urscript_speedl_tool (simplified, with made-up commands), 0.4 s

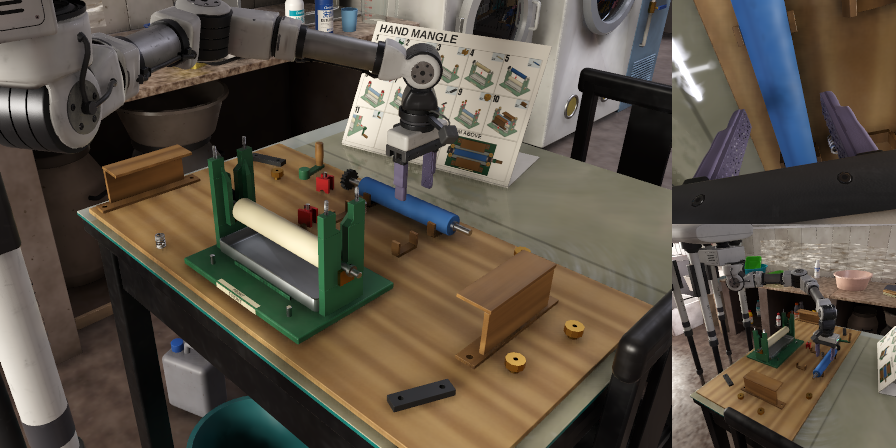R 141 530 1075, 0 100 1, -73 1 -68, 62. Base. Camera 609, 0 49 87, 100 0 0

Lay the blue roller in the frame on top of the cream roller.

speedl(in_tool([-0.035, 0.004, 0.090, 0.00, 0.00, 0.00]), a=5)
rq_move(110)
set_base([0.000, 0.000, 0.000])
